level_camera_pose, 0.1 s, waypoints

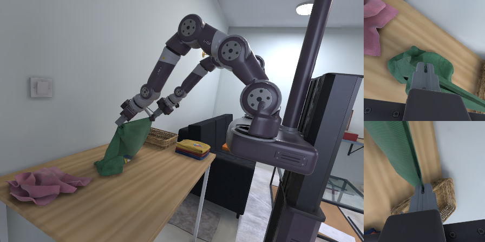R -141 202 1046, -63 75 22, -66 -66 36, 3. L -259 202 785, -62 71 33, 14 -31 94, 3. Base. Camera 463, 3 19 98, 99 -14 0
R465551511437575522434434536003 L435551446438571533514469594003 B500500500

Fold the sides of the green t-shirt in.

R479565505443580519429440538003 L450565440442576531512470595004
